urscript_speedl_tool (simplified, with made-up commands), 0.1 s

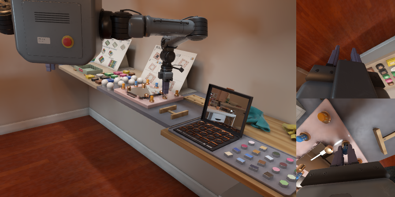R 123 470 1472, 0 100 0, 26 0 -96, 17. L -596 402 1619, 0 100 0, 18 0 98, 38. Base. Camera 543, 2 33 94, 100 -5 0

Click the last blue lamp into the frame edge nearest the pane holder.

right: speedl(in_tool([0.000, 0.001, 0.070, 0.00, 0.00, 0.00]), a=5)
right: rq_move(255)
left: speedl(in_tool([0.000, 0.000, 0.000, 0.00, 0.00, 0.00]), a=5)
left: rq_move(152)
set_base([0.000, 0.000, 0.00])
